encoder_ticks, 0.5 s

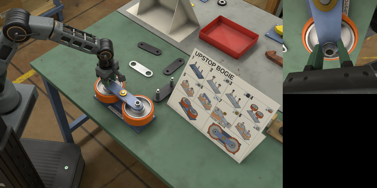R joints 75 29 95 0 56 -135, 183 -469 121, 0 -1 -100, -87 50 0, 35. Torso joints 505. Base. Camera -773 -741 1229, 63 8 -78, 13 -99 0
2904,2378,3127,2046,2682,509,35,505,0,0,2048

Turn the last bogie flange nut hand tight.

2904,2379,3125,2046,2682,585,21,505,0,0,2048
